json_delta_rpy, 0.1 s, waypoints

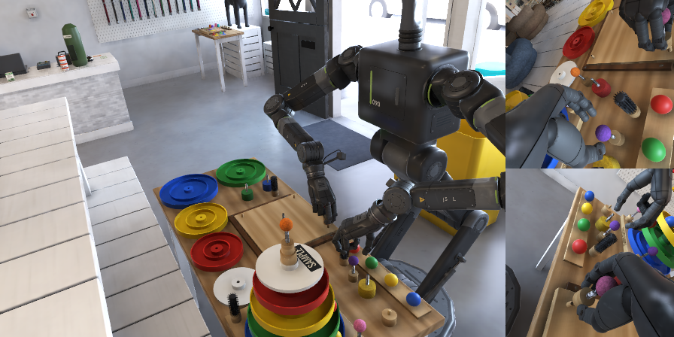R 295 1 66, 0 0 -100, 23 97 0, 20, tips 15 29 124, 24 65 125, 6 63 125, -10 43 56, -22 42 51. L 351 215 110, 0 0 -100, -73 69 0, 39, tips 15 -20 124, 24 -74 125, 7 -74 125, -10 -40 66, -21 -39 60. Base. Camera 890 879 845, -33 -81 -48, -90 42 -10

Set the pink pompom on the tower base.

{"right": {"position": {"x": -1.9, "y": -1.4, "z": -1.2}, "rotation": {"roll": -0.1, "pitch": 0.1, "yaw": -0.4}, "grip": 0.06, "thumb": {"thumb_x": 2.1, "thumb_y": 23.7, "thumb_z": -8.1}, "index": {"index_x": -2.0, "index_y": -13.0, "index_z": -4.0}, "middle": {"middle_x": -0.1, "middle_y": -10.7, "middle_z": -4.7}, "ring": {"ring_x": 0.1, "ring_y": -0.4, "ring_z": 0.0}, "little": {"little_x": 0.7, "little_y": -1.0, "little_z": 1.1}}, "left": {"position": {"x": 0.0, "y": -0.3, "z": 0.1}, "rotation": {"roll": -0.1, "pitch": -0.2, "yaw": 0.4}, "thumb": {"thumb_x": 0.1, "thumb_y": 0.5, "thumb_z": 0.1}, "index": {"index_x": 0.1, "index_y": 0.2, "index_z": 0.1}, "middle": {"middle_x": 0.0, "middle_y": -0.2, "middle_z": 0.1}, "ring": {"ring_x": -0.1, "ring_y": -0.2, "ring_z": 0.8}, "little": {"little_x": -0.1, "little_y": -0.3, "little_z": -0.7}}, "base": {"forward": -0.1, "left": 0.0, "turn_left": 0.0}}
